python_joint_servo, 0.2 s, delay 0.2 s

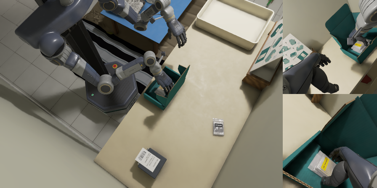R joints -13 49 -40 69 -4 -90 46, 573 26 47, -1 -14 -99, 100 -4 0, 65, tips 15 7 124, 21 87 125, 4 87 125, -13 87 121, -28 89 109. L joints 42 38 -23 111 40 -100 -12, 496 264 174, 13 -4 -99, -94 30 -14, 75, tips 15 -2 124, 21 -92 126, 4 -92 125, -13 -93 121, -27 -92 108. Torso joints 533. Base. Camera 795 -418 1194, -26 26 -93, 83 56 -7
right.servo_j([-0.231, 0.855, -0.695, 1.205, -0.064, -1.572, 0.808])
right.gripper.move(0.065)
right.move_thumb(0.015, 0.007, 0.124)
right.move_index(0.021, 0.087, 0.125)
right.move_middle(0.004, 0.087, 0.125)
right.move_ring(-0.013, 0.087, 0.121)
right.move_little(-0.028, 0.089, 0.109)
left.servo_j([0.735, 0.665, -0.401, 1.930, 0.693, -1.751, -0.216])
left.gripper.move(0.075)
left.move_thumb(0.015, -0.002, 0.124)
left.move_index(0.021, -0.092, 0.126)
left.move_middle(0.004, -0.092, 0.125)
left.move_ring(-0.013, -0.093, 0.121)
left.move_little(-0.027, -0.092, 0.108)
torso.move(0.533)
base.move(0.000, 0.000, 0.000)

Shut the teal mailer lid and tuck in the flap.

right.servo_j([-0.236, 0.898, -0.679, 1.236, -0.047, -1.637, 0.784])
right.move_ring(-0.013, 0.088, 0.121)
right.move_little(-0.028, 0.090, 0.109)
left.servo_j([0.622, 0.705, -0.425, 1.954, 0.635, -1.663, -0.078])
left.gripper.move(0.052)
left.move_thumb(0.015, -0.014, 0.124)
left.move_index(0.021, -0.080, 0.126)
left.move_middle(0.004, -0.079, 0.125)
left.move_ring(-0.013, -0.080, 0.121)
left.move_little(-0.027, -0.079, 0.109)
